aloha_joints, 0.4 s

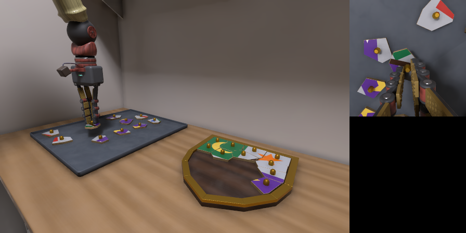R joints -4 24 40 88 1 27 3, 575 44 70, 1 0 -100, -1 100 0, 10. Torso joints 340. Base. Camera 127 -460 265, 88 37 -29, 39 -92 1
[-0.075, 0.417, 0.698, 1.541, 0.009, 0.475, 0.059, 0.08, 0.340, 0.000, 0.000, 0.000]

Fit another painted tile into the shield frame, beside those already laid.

[0.138, 0.415, 0.687, 1.535, -0.011, 0.502, 0.384, 0.00, 0.339, 0.000, 0.000, 0.000]
